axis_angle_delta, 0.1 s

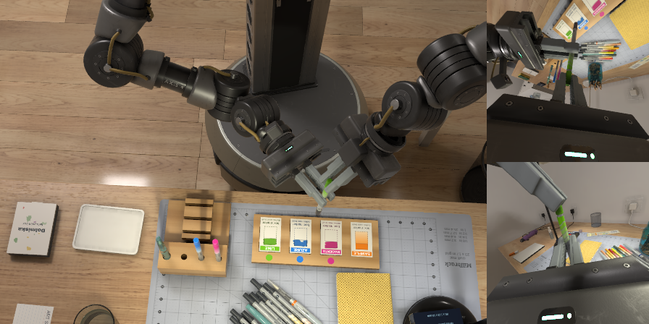R 559 -109 206, 90 43 0, 43 -90 0, 9. L 558 -108 278, 15 -55 -82, 97 26 0, 10. Camera 887 -320 1221, -39 7 -92, 20 98 -1

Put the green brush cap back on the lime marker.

right position: 0.0 0.0 1.4; rotation: 0.17 -0.92 0.36 0.1; gripper: 0.0
left position: 0.0 0.0 0.0; rotation: -0.64 -0.77 -0.02 0.2; gripper: 0.0
